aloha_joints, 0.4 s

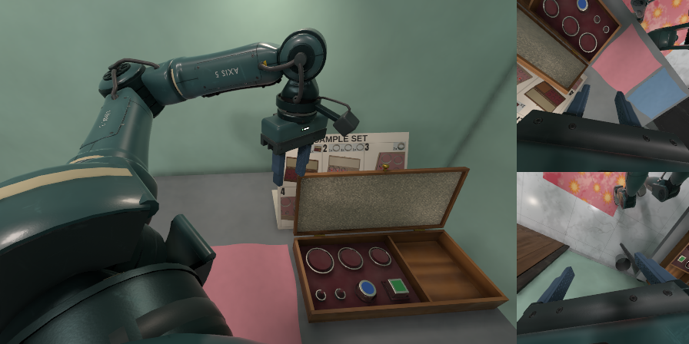R joints 29 109 -6 127 -62 99 -147, 277 -378 345, 0 0 -100, 0 100 0, 110. L joints 109 66 -87 121 -72 103 138, 358 266 312, -1 0 -100, -99 17 1, 46. Torso joints 427. Base. Head 47 37. Camera 88 63 568, 54 59 -60, 74 -68 0
[1.895, 1.148, -1.526, 2.117, -1.262, 1.791, 2.412, 0.42, 0.513, 1.905, -0.108, 2.208, -1.078, 1.722, -2.571, 1.00, 0.427, 0.000, 0.000, 0.000, 0.829, 0.650]

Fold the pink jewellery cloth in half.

[1.895, 1.151, -1.525, 2.119, -1.262, 1.791, 2.411, 0.42, 0.516, 1.906, -0.108, 2.210, -1.076, 1.722, -2.570, 1.00, 0.427, -0.007, 0.007, 0.100, 0.826, 0.649]
